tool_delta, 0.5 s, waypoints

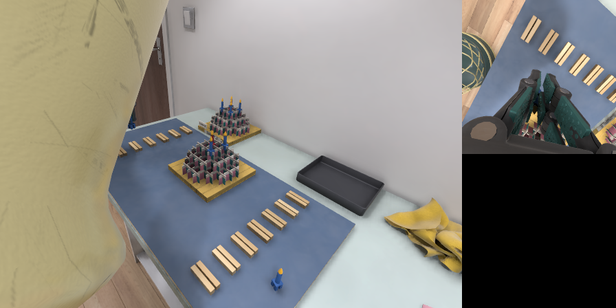R -288 266 607, -1 100 0, 48 1 88, 7. Camera 1229, 3 53 85, 100 -6 0

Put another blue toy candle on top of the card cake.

R340556495500500528493
